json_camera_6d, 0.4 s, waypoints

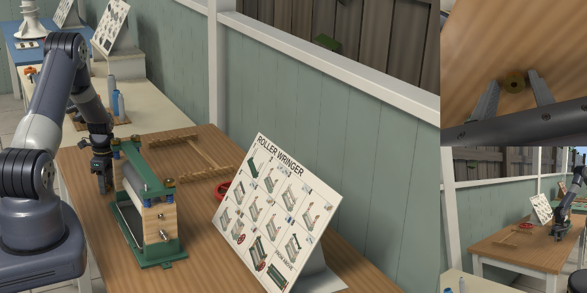R -371 132 1888, 1 92 40, 20 -40 90, 45. Base. Camera 898, -1 -91 -41
{"arm": {"position": [-0.371, 0.132, 1.888], "rotation": [-0.980, -0.075, 0.186, 0.200, -0.396, 0.896], "gripper": 0.045}, "base": [0.000, 0.000, 0.000]}

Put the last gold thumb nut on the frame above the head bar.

{"arm": {"position": [-0.371, 0.132, 1.888], "rotation": [-0.979, -0.077, 0.189, 0.204, -0.398, 0.894], "gripper": 0.004}, "base": [0.000, 0.001, 0.000]}
